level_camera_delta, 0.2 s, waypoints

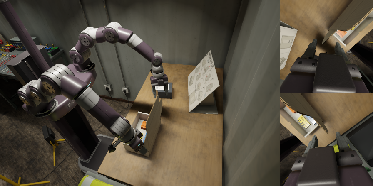R -92 694 383, 20 97 17, 63 1 -78, 62. L 39 687 714, 3 97 -24, -99 -2 -17, 62. Base. Camera 928, -9 67 73, 99 13 0

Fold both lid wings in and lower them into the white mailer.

R509539506500500499500 L502526491500500499500 B500499500
